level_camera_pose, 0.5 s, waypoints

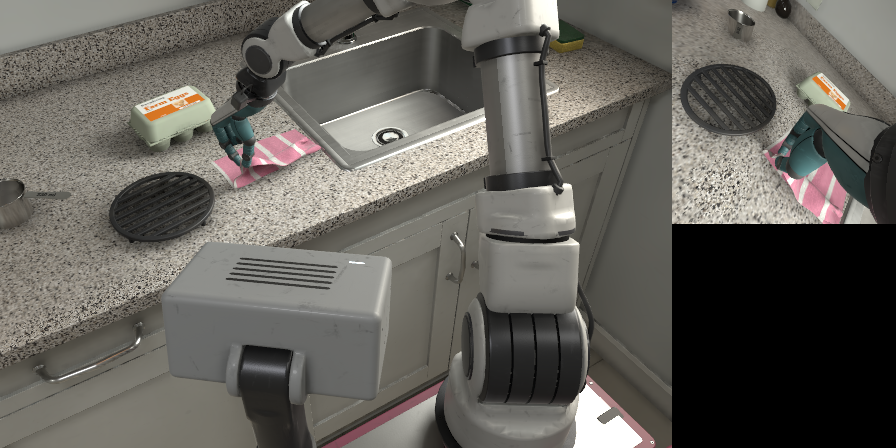R -192 656 887, 11 99 -12, -83 16 54, 0, tips 15 38 123, 17 54 123, 6 45 63, -10 43 56. Camera 1625, -3 68 74, 100 4 0
R452664472511599488417516554000t500500500i500500500m500500500r500500500

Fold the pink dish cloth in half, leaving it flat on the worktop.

R446662478518596478431528566000t500509497i501491497m500499501r500499501
